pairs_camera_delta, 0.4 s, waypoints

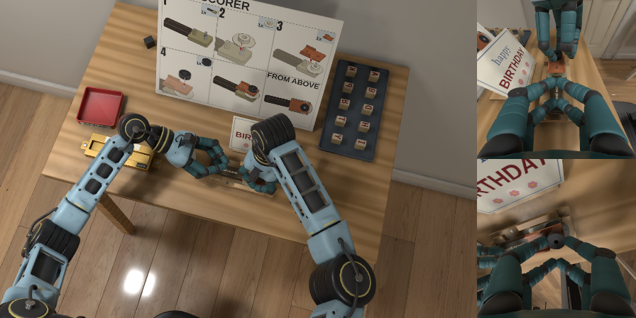R 49 51 1159, -8 45 89, 82 53 -19, 22, tips 18 -19 131, 19 19 130, -19 6 126, -19 -6 126. L -45 14 1180, 85 38 37, -26 91 -33, 0, tips 19 6 130, 19 -7 130, -19 -6 130, -19 7 130. Base. Camera 1964, 0 -35 -94

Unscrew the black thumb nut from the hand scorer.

R: position x=+19 y=+0 z=+0 rotation rx=-0.1 ry=-22.5 rz=-61.3 grip=-15 thumb thumb_x=+0 thumb_y=+11 thumb_z=-4 index index_x=+0 index_y=-17 index_z=-7 middle middle_x=+0 middle_y=-5 middle_z=-2 ring ring_x=+0 ring_y=+5 ring_z=-2 | L: position x=+0 y=+1 z=+3 rotation rx=-0.1 ry=-0.3 rz=+0.1 thumb thumb_x=+0 thumb_y=-1 thumb_z=-1 index index_x=+0 index_y=+4 index_z=-1 middle middle_x=+0 middle_y=+4 middle_z=-1 ring ring_x=+0 ring_y=-3 ring_z=-1 | base forward=+0 left=+0 turn_left=+0.0
